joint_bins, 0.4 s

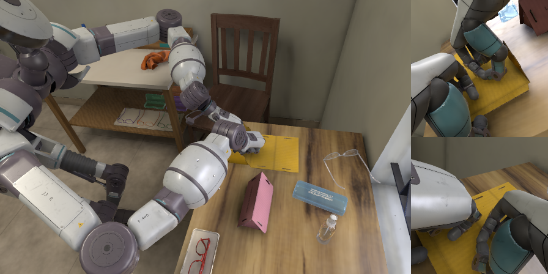R joints 104 35 -77 97 64 -59 42, 792 14 748, -18 20 -96, 90 42 -9, 0, tips 24 49 132, 28 64 133, 9 56 79. L joints 118 44 -99 117 36 -66 79, 741 65 752, 10 -2 -99, -98 16 -10, 18, tips 24 -31 134, 25 -83 135, 9 -54 93. Torso joints 293. Base. Camera 766 -668 1548, -12 69 -71, 99 8 -10

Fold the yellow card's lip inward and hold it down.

128 128 128 129 128 128 128 0 128 128 128 128 128 128 128 128 128 128 128 128 128 128 128 128 30 128 127 128 128 128 128 128 128 128 128 128 128 128
